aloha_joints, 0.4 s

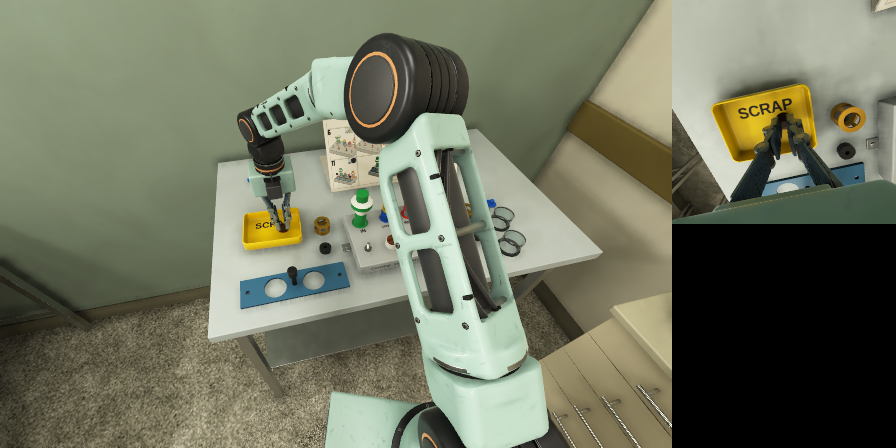R joints -21 46 26 82 -22 57 32, 487 351 37, 0 -1 -100, 34 -94 0, 11. Torso joints 327. Base. Camera -2 145 610, 65 8 -75, 13 -99 0
[-0.372, 0.800, 0.447, 1.429, -0.380, 1.003, 0.556, 0.08, 0.327, 0.000, 0.000, 0.000]

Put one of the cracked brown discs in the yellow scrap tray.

[-0.374, 0.802, 0.445, 1.430, -0.381, 0.999, 0.558, 0.17, 0.327, 0.000, 0.000, 0.000]
